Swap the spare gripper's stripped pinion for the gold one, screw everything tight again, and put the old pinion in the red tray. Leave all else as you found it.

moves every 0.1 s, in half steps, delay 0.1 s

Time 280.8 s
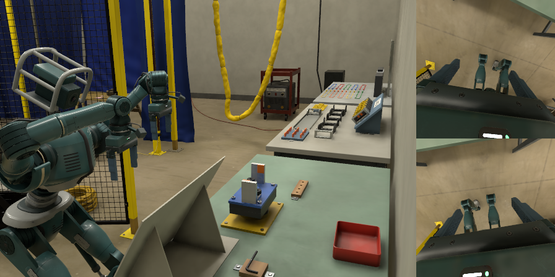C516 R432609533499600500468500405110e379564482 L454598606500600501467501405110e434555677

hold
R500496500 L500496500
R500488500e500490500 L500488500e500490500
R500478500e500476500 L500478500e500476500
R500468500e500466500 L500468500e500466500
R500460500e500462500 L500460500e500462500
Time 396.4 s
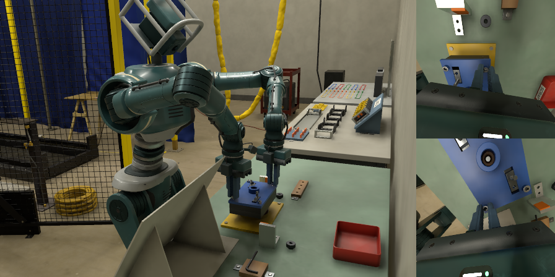C516 R518631530499600499577500437011e492532476 L554631556499600500578500438011e563547625

L501500502500500500500
hold
R502500499500508500500 L500500500500508500500
R502500499500550500500 L499500498500550500500
R500500500500594500500e500496500 L500500500500594500500
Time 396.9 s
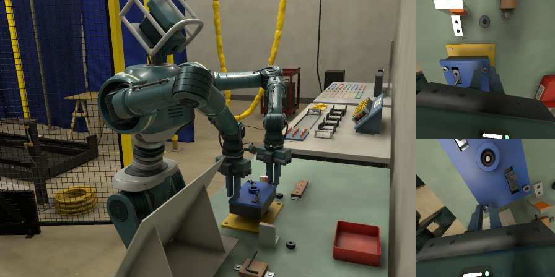C516 R518631530499600499576500435015e492532476 L555631556500600499577499436015e563547626

R500500500500614500500 L500500500500614500500
R500500500500618500500 L500500500502618499500e500496500
R500502500500618500500 L500500500502618499500
R500500500500616500500e500498500 L500500500500618500500e502496499
R500500500500618500500 L500500500500618500500
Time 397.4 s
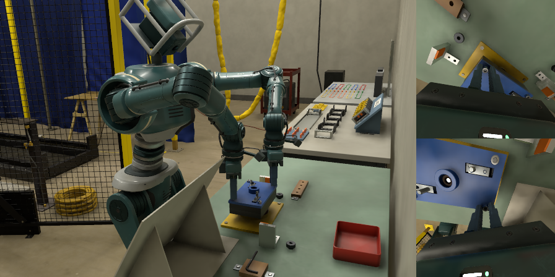C516 R518631530499600500497500400015e492533475 L555631556500600500498500400015e563547626

R500500500500618500500 L500500500500616500500
R500500500500618500500e500500500 L498500501500616500500e499500498
R500500500500618500500 L500500500500618500500
R500500500500618500500e501498502 L500500500502618499500
R500500500500618500500 L501500502502618499500
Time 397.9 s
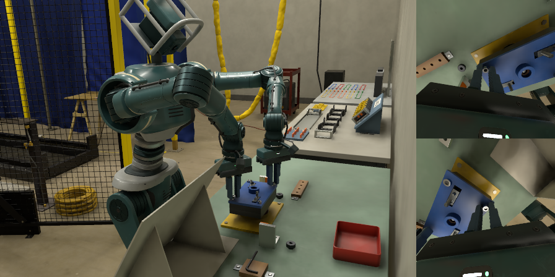C516 R518631530499600500405499469015e492533475 L554631556500600499405500468015e563547626

R500500500500616500500 L500500500500618500500e500496500
R500500500500616500500 L500500500500618500500
R500500500500618500500e502500504 L500500500500618500500
R500500500501618502500 L500500500500618500500e500498500
R500500500500618500500 L500500500500618500500
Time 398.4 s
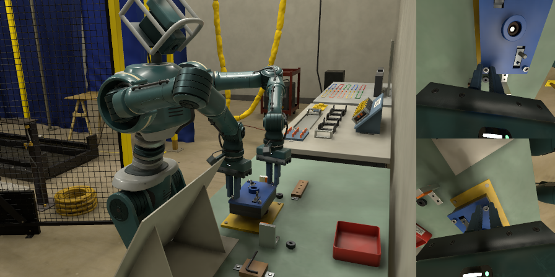C516 R518631530499600500429500571015e492533475 L554631556500600500429500570015e563547626

R500500500500618500500 L500500500500618500500
R500500500500618500500e501498502 L500500500500616500500e497498499
R500500500498618501500 L500500500500616500500
R500500500498616501500 L500500500500618500500
R500500500500618500500e500500500 L500500500500618500500e500498500
